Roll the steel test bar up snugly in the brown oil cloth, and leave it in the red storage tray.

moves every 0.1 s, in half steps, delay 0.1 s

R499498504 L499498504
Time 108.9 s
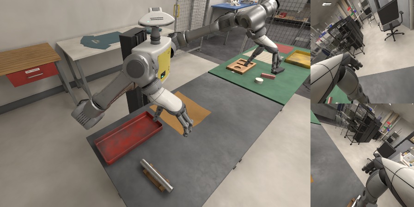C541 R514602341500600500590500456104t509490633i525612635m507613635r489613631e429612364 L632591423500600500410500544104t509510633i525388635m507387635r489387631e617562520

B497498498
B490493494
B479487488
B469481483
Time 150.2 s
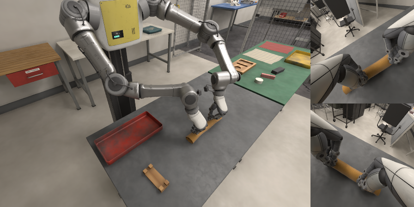C541 R557662385494594535562530428000t519550633i526556636m505543631r489551631e455600402 L581662403468594515447470579000t518451633i526445636m506454632r489449631e580569494

R527490460488502490500t503529484 L529494460488496490500t504470484
R522494467484504489500t503529484 L522496467484496487500t504470484
R516496474484504489500t503529484 L516494474484496487500t504470484
R506488487486504489500t502521489i495484493m500503501r500505501 L507486485486498487500t502478488i496515493m500499499r500495501
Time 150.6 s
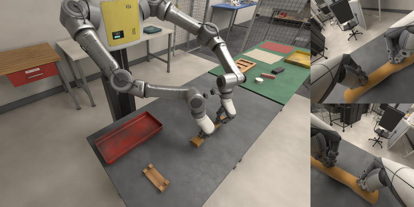C541 R564660375500596528562522425000t519551633i526556636m505543631r489551631e461596402 L589661394473596507444478580000t518451633i526444636m506454632r489449631e577570489

R496478497488504490500t498497498i499502499m501519505r500518502 L498476498488498490500t498502497i500495500m501486502r499484502
R491480505484504487500t496478501i499521499m500534506r500527502 L493478507484496487500t496522501i500481500m502470503r500474501
R490492511478504484500t495472502i500522500m500530504r500528501 L490490511480494485500t495529502i500478500m501471503r500471501
R492500511482502487500t495473502i499520500m501517500r500516499e475522504 L490498511484496487500t495528503i499483500m500480502r500483499
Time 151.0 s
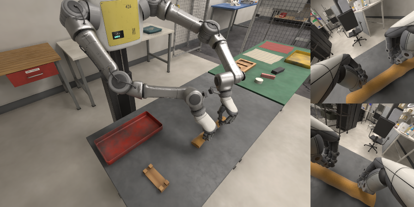C541 R565657373510598515561506421011t517540633i525567636m505567636r489572633e455601403 L590658392483598494440494580010t517460633i526434636m507435635r489429633e581565493

R495500507i500510499m501511499r500507498 Li499489499m499488500
R496500501498500498500 L496500501498500500500
hold
Ri500501500m500501500
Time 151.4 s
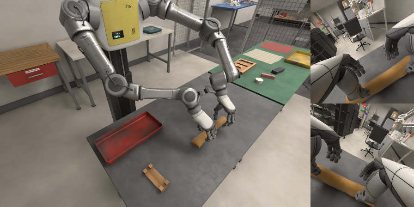C541 R565658374514599509560499420046t513519634i525582635m506582635r489583631e453602402 L590658392487598488439501580046t513481634i525418636m507418635r488417632e581565494

Li500499500
hold
hold
hold
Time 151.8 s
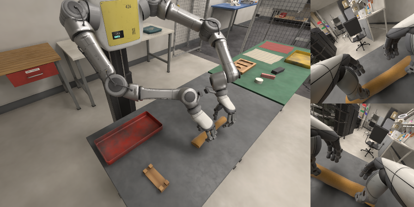C541 R565658374515598509561499420048t513519634i525582635m506583635r489583631e453602402 L590658392487598488439501580048t513481634i525418635m507417635r488417632e581565494

L493496503
hold
hold
hold
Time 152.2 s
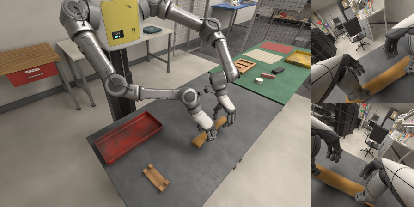C541 R565658374514598509561499420048t513519634i525582635m506583635r489583631e453602402 L590658393487598488439501580048t513481634i525417635m507417635r488417632e581565495

R493510505500494500500 L488510512500494500500
R490522511500490500500 L483522519500488500500
R490532509 L485532516
R493536503 L491534507
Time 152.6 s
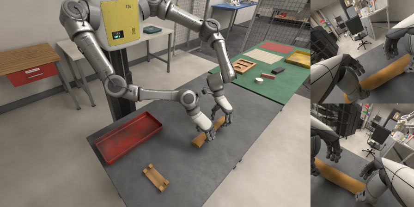C541 R564662375514599510564499423048t513519634i525582635m506583635r489583631e452604403 L588662395487598488435501576048t513481634i525417635m507417635r488417632e581568496

R496534501500498500500 L496534501
R496526499t501503500i500499500m500498500r500498500 L498528500t500497500i500502500m500502500r500502500
R496514499t501506500i500495500m500495500r500495500 L498514500t501494500i500505500m500505500r500506500
R498504500m500495500 Li500505500
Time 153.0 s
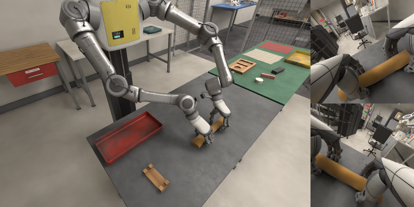C541 R564668375514599510565499424044t514521634i525581635m506581635r489581631e453604405 L588668395487598488435501576043t514479635i525419635m507419635r488419632e579571494

Rt501505500i500495500m500495500r500495500 L496498501t501494500i500505500m500505500r500506500
R498500500t501505500i500496500m500495500r500495500 L498498500t501495500i500505500m500505500r500506500
Rt501505500i500496500m500495500r500495500 Lt501495500i500505500m500505500r500506500
R498500498t501505500i500496500m500495500r500495500 L498498500t501495500i500505500m500505500r500506499
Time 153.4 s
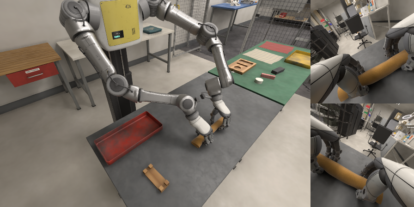C541 R564668375514599510565498424033t515527635i525576635m506576635r489576631e453604405 L588668395487598488435501576032t515473635i525425636m507424635r488426632e579571494

Rt501505500i500496500m500496500r500495500 L498498500t501495500i500505500m500505500r500507499
R498500500t501506499i500495500m500496500r500495500 L498498500t501494500i500506500m500505500r500507499
R498500500t501504499i500495500m500496500r500495500 L498498500t500498499i500507499m500505500
R498500500t500502499i500494500m500495500r500494500 L498498500i500507499m500505500r500507499
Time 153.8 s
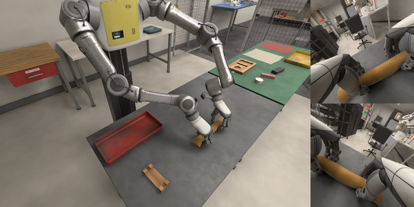C541 R564668374514599510565498424029t515527635i525572636m507572635r489571632e454604405 L588668394487598488436501576029t514474636i525429636m507429635r488430632e579571493

R498500500i499493499r500494500 L498500498t501496499i499508500m500506500r500501499
R498500500i499493499m500495500r500493499 Li499507500m500505500
R498500500t501504499i499493499m500495500r500493499 Lt501494499i499508499m500505500
Rt501504499i500493499m500495500r500493499 L498500500i500505499m500506500
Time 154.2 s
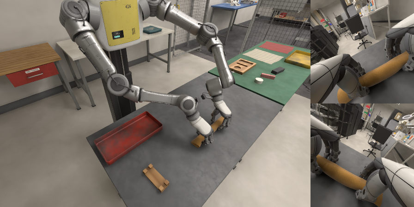C541 R565668374514599510565498424029t514524635i525568636m507569635r489567632e454604405 L589668394487598488435501576029t514477635i525432637m507433636r488431631e578571493

R498502500i500493499m500495500r500493499
R498502500t501505499i500497499m500495500r500493499 Lt502487498i499508498m499502499
R498502500t501505499m500495500r500493499 L496500501t503473494i498514495m499505497r500502500
Rm500495500r500498499 L498500500t505461488i497521492m499509496r500503499
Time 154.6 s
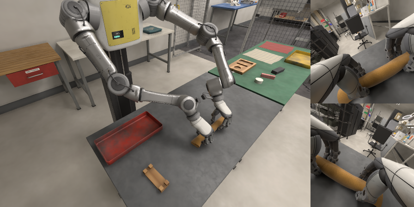C541 R565668373514599509565498424029t514520635i526565636m507565636r488563632e455603405 L589668393487598488435501576028t514479635i526434637m507434636r488431631e578571493

R498502500t501506500m500494500 Lt505458485i496523490m500511495r500504499
Rt501506500 L498498500t505458486r500504499
R498502500t501512499i499497499m500497499r500498499 L498498498t505459486r500503499
R498500500t503527495i498489497m499494497r500497499 L498496498t505459486
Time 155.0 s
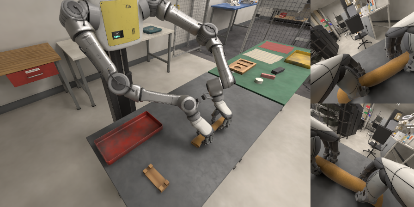C541 R565668373514599509565498424029t513518635i525565635m507563636r488562632e456603405 L589668393487598488435501576027t514477635i525435636m507434635r488433631e578571492

R498488502t504539489i497483494m499490495r500495498 L498484500t505458485i497523491
R498470502t505542486i497481492m499489495 L498468500t505458485m499511496
R496452501t505542486i497480492m499487494r501494498 L496448499t505458485
R496444501t505541486 L493438503t505458485m499512495
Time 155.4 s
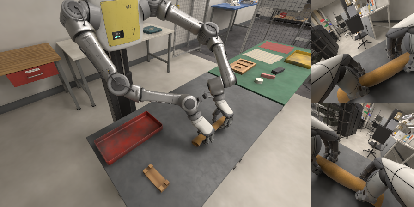C541 R566665373514599510565499424027t514522635i524565636m506564636r488563632e455603404 L590665393487598488435501576027t514477635i525434637m507434636r488433631e579570493

R495460503t504537488i498480492m500487494r501495498 L493456505t505458485i496524490
R496480501t505540486i498478491m500485494r500494497 L493480503t505459485
R496492501t505540486 Lt505459485i497525490
Rt505540486 Lt505459485
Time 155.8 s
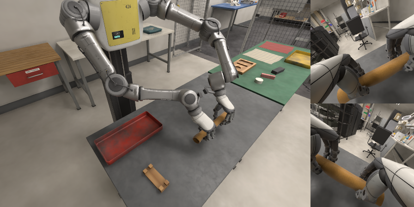C541 R565659373514599510565499424025t514523634i523565636m506564637r489563632e453602402 L590658393487598488435501576026t514476635i523434637m507434636r488433631e581565495

Rt505540486r500494498 Lt505459485
Rt505540486i499477491 Lt505459485
R496494501t505540486 Lt505459485
Rt505540486 Lt505459485
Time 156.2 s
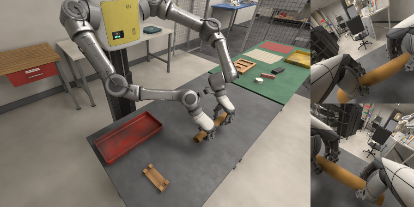C541 R565659373514599510564499424025t514524634i528565636m506564637r488563632e453602402 L590658393487598488435501576026t514476635i527434637m507434636r488433631e581565495

Rt505540486m500485493 L493494503t505459485
Rt505541486 Lt505458485m499512495
Rt505541486 Lt505458485
Rt505541486 Lt505458485
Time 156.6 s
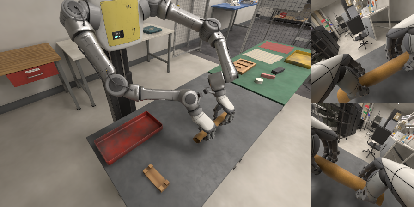C541 R566659372514599510564499423025t514523634i529565636m508564637r488562632e454602402 L590659393487598488435501576026t514476635i527434637m507434636r488433631e581565495

Rt505541486 Lt505458485
Rt505541486 Lt505458485
Rt505541486 Lt505458485
Rt505541486 Lt505458485
Rt505541486 Lt505458485
R479478503t505541486e487496484 L478478500t505458485
R457458501t505541486e459504469 L454456498t505458485
R429456500t505541486e433516464 L425452498t505458485m499512495
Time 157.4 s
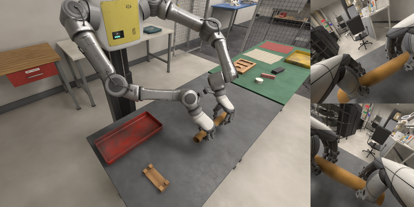C541 R563656372514599510564499423025t514523634i529565636m508564637r488562632e449603399 L587656393487598487435501576026t514476635i527435637m507434636r488433631e582563496

R405470498t505541486e416524470 L401468496t505458485
R395484497t505541486e407526474 L392482494t505458485
R393492496t505541486e404522478 L389490496t505458485
R395496499t505541486e404518482 L391496496t505458485
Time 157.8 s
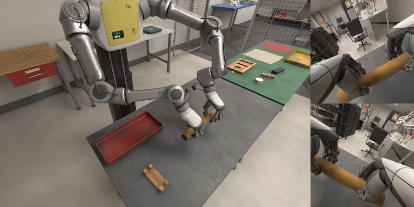C541 R547651371514599509564498423025t514523635i529565636m508564637r488562632e434607394 L571651392488598487435502576026t514476635i527435637m506434636r488433631e582563494

R395498499t505541486e403514486 L391496496t505458485
R392498500t505541486e402510490 L391496496t505458485
R392496500t505541486e402504492 L389494496t505458485
R393496498t505541486e404500494 L389494496t505458485
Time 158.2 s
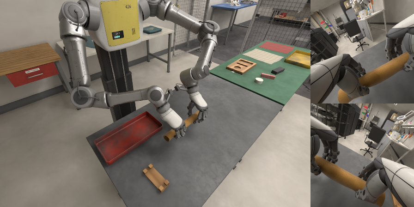C541 R525651370514598510564498423025t514523634i530565636m508564637r488562632e412612392 L549651391487598487435501576026t514476635i527435637m506434636r488433631e578568488

R395496499t505541486e401496498 L389496496t505458485
R395498499t505541486e401490500 L391496496t505458485
R395496499t505541486e400484502 L391494496t505458485
R394496501t505541486e400478505 L391494496t505458485
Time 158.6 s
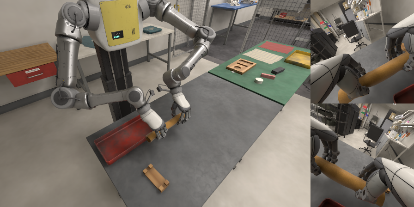C541 R500651369515598510564498423025t514523635i529565636m508563637r488562632e385611392 L524651389488598488435501576026t514477635i527435637m506434636r488433630e568575477

R394496501t505541486e401474508 L391494498t505458485
R396496501t505541486e403468510 L393496498t505458485
R396498501t505541486e405462512 L393496496t505458485
R399496499t505541486e406456515 L395494497t505458485e432512444
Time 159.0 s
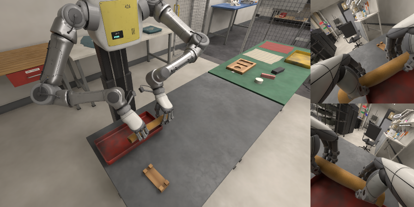C541 R478651368514598510564498423024t514523634i529565636m508563637r488562632e363604395 L502651388488598488435501576026t514477635i527435637m506434636r488433630e556580467

R401496500t505541486e410454517 L397494497t505458485e432494436
R415496502t505541486e424456516 L411494497t505458485e438482437
R433496503t505541486e441460512 L429494498t505458485e446476446
R459494505t505541486 L455494501t505458485e463482465
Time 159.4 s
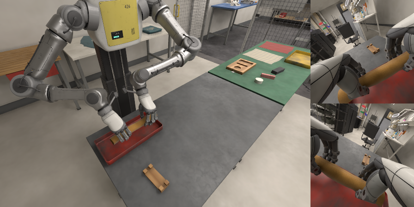C541 R460651367514598510564498423025t514523635i529565636m508563637r488562632e349598398 L484651387488599488435501576026t514477635i527435637m506434636r488433630e547579457

Rt505541486 Lt505458485e483490483
R501496506t505541486 Lt505458485
Rt505541486 Lt505458485
Rt505541486 L498496502500500500500t505458485
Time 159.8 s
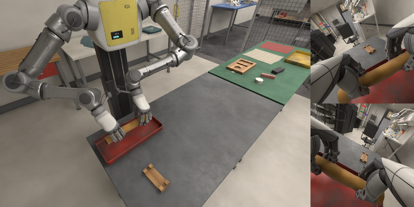C541 R455651366514599510564499423024t514523634i529565636m508563637r488562632e345595400 L479651387488598488435501576026t514477635i527435637m506434636r488433630e543577453

Rt505541486 Lt505458485
Rt505541486 Lt505458485
Rt505541486 L498494502t505458485
Rt505541486 Lt505458485
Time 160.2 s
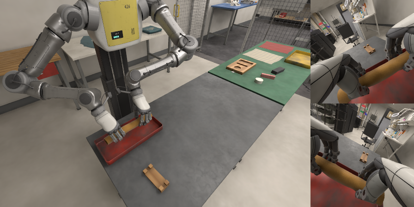C541 R455651366514599510564499423024t514523634i529565636m508563637r488562632e345594400 L479651387488599488435501576026t514477635i527435637m506434636r488433630e542577453

Rt505541486 Lt505458485
Rt505541486 Lt505458485
Rt505541486 Lt505458485
Rt505541486 Lt505458485
Rt505541486 Lt505458485
Rt505541486 Lt505458485
Rt505541486 Lt505458485
Rt505541486 Lt505458485
Rt505541486 Lt505458485
Rt505541486 Lt505458485
Rt505541486 Lt505458485
Rt505541486 Lt505458485
Rt505541486 Lt505458485
Rt505541486 Lt505458485
Rt505541486 Lt505458485
Rt505541486 Lt505458485
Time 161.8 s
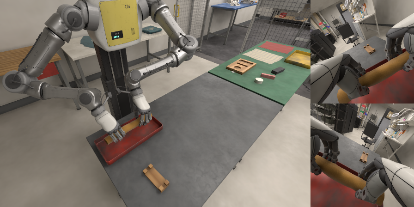C541 R455651366514599510564499423025t514523635i529565636m508563637r488562632e345594400 L479651387488599488435501576026t514477635i527435637m506434636r488433630e542577453

Rt505541486 Lt505458485
Rt505541486 Lt505458485
Rt505541486 Lt505458485
Rt505541486 Lt505458485
Rt505541486 Lt505458485
Rt505541486 Lt505458485
Rt505541486 Lt505458485
Rt505541486 Lt505458485
Rt505541486 Lt505458485
Rt505541486 Lt505458485
Rt505541486 Lt505458485
Rt505541486 Lt505458485
Rt505541486 Lt505458485
R501512504500500500500t505541486 L500512502t505458485
R501536504t505541486 L500536500500502500500t505458485
R501548506500502500500t505541486 L500546500t505458485
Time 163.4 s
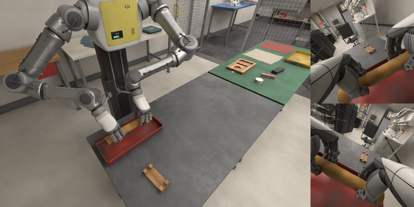C541 R455654366514599510564499423025t514523635i530565636m508564637r488563632e345597401 L479654387488599488435501576026t514477635i527435637m506434636r488433631e541579453

R501544508t505541486 L500542502500504500500t505458485
R496536513t505541486 L495534507t505458485
R493526517t505541486 L490526512t505458485
R491520517t505541486 L487520516t505458485
